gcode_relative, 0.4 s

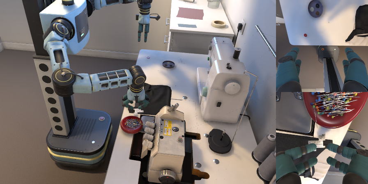R 459 -310 32, -3 17 -98, -98 -19 0, 21, tips 19 -19 109, 19 19 109, -19 18 109, -19 -18 109. L 441 138 218, 0 0 -100, 0 -100 0, 112, tips 19 66 131, 19 -66 131, -19 -66 131, -19 66 131. Camera 571 -1220 839, -9 79 -61, 99 13 3

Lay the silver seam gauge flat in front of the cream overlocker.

T1 G91 G1 X0.5 Y2.7 Z-23.0 A0.0 B0.0 C0.0 S21.4
